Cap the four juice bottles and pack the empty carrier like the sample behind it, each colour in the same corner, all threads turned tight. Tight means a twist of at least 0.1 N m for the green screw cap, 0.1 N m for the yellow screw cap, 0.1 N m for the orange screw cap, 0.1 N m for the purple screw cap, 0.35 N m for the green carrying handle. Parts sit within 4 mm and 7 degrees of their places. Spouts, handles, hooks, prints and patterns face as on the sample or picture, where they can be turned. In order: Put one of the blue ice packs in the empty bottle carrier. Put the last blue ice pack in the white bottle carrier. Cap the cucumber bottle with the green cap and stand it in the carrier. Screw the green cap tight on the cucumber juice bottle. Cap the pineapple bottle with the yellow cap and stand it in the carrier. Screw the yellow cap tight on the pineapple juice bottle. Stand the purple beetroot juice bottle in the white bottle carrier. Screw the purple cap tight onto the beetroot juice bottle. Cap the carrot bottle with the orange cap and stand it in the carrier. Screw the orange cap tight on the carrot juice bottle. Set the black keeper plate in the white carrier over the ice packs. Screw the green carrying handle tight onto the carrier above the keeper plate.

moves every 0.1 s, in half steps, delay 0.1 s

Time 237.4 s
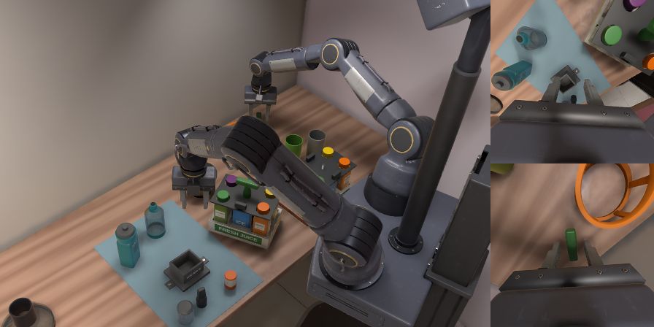C543 R527822655500600500400500501046e581725612 L479787517500600500600500500046e512682462

R502510499
hold
hold
hold
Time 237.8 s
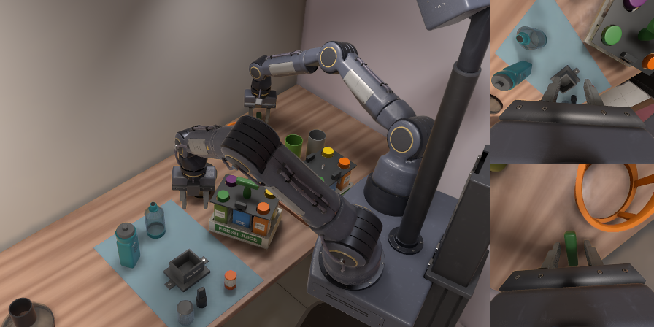C543 R527825655500600500400500501046e580727612 L479787517500600500600500500046e512682462

R502498499501500502460
R502498499501500502460
R502498499500500500460
R500498497500500500463
R500498497
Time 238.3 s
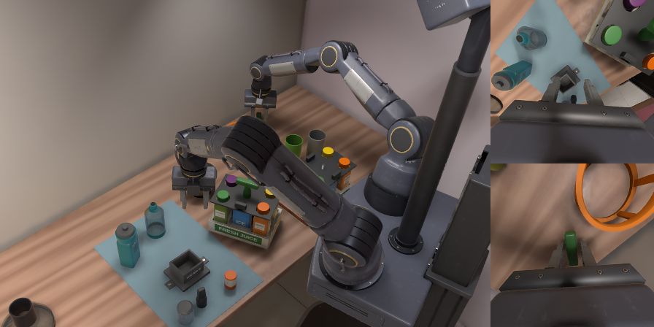C543 R527825655500600500400500501023e580727613 L479787517500600500600500500046e512682462

hold
R502492499
R502480499
R502456499
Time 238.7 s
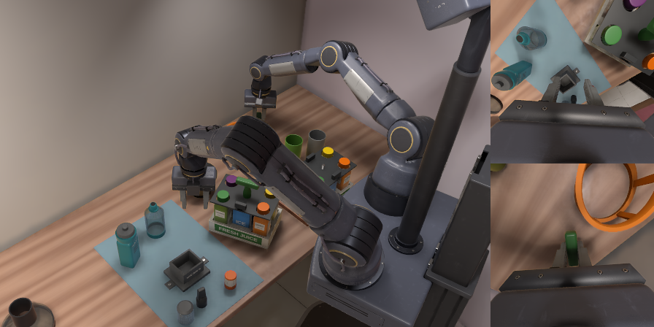C543 R527825655500600500400500501019e580727612 L478787517500600500600500500046e512682462

R502430499
R502406496500502500500
R504386492499504498500
R510378481499508498500
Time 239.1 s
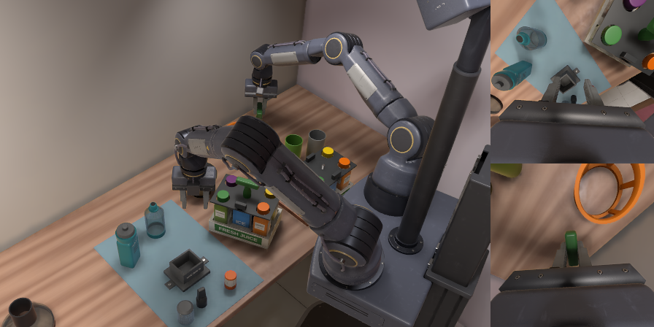C543 R527811655499600500400499502019e583717611 L479787517500600500600500500046e512682462

R520388461500510500500
R531402436500512500500
R543432413499514498500
R550458397499516498500
